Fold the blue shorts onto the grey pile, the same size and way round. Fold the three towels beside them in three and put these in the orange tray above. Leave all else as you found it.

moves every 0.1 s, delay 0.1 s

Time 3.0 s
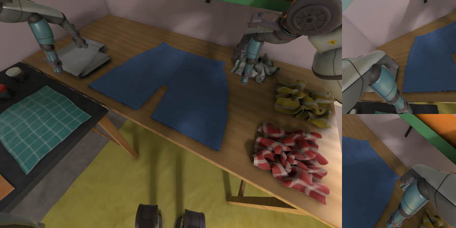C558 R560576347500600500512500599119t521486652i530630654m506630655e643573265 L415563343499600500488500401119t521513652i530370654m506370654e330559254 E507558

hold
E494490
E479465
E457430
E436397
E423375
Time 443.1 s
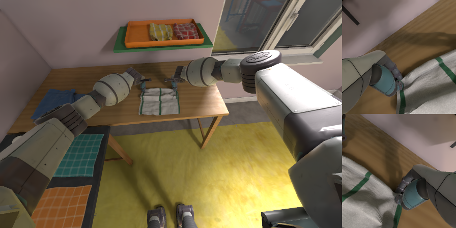C554 R504684442500600498490502599000t522551651i529570654m506570654e573571343 L440684439500600499510499400000t521449651i529430654m506432653e397602310 E494554

R501506500
R500506501 L500507500m500506498
Rm500492496
Rt502525489
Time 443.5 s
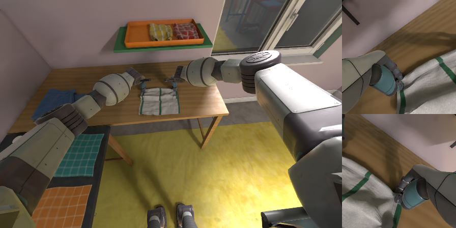C554 R504684443500600498490502599000t523551652i531570654m506569653e573571343 L440684439500600499510499400000t521449651i531431654m506432653e398602311 E494554

Lt503475490m500506497
hold
L500506500m501507497
Lt504475489i498519492m501507497
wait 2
R500503500 L500504500
R500501500 L500502500
R500498500 L500499500500500501500
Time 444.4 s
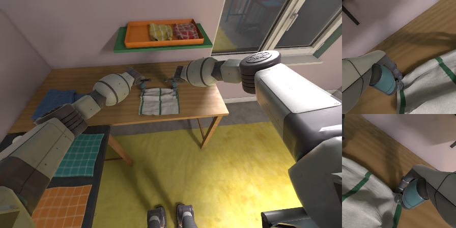C554 R504684443500600498490502599000t523551652i531570654m505568653e573571343 L440684439500600499510499400000t521448652i531430654m506432653e397602311 E494554

R500494500 L499496500
R500489499501500500500 L499491499501500501500
R500487499 L500488498
R500489497502500500500i498481492 L500489497502500500500
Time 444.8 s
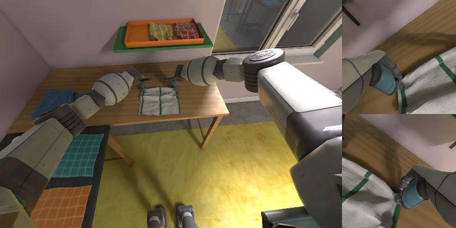C554 R504681442500600499490501600000t523552652i531570654m505567653e575569342 L440681438499600499510499400000t521448652i531430654m506433653e396601309 E494554

R500491497 L501491497
R500492497502500500500 L500492497502500500500
R500491497 L501492497
R501494497 L499495497
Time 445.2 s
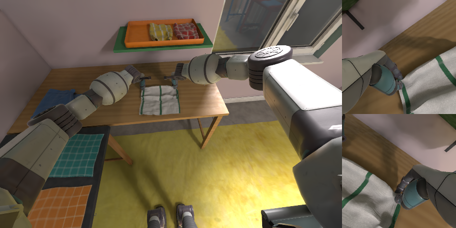C554 R504676441500600502490498599000t522552651i530570654m505567652e578566342 L440676437499600502510502400000t521448652i531430654m506433653e393601308 E494554

R501497497500500500500e502495501 L501496497
L500498499500500500500
hold
hold
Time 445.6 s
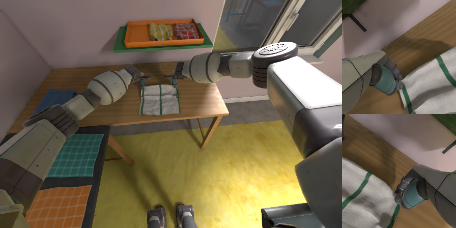C554 R504674441500600503490497599000t522552651i530570654m505567652e580564342 L440674437499600503510503401000t521448652i531430654m506433653e391601308 E494554

R500501500
hold
hold
R500502499
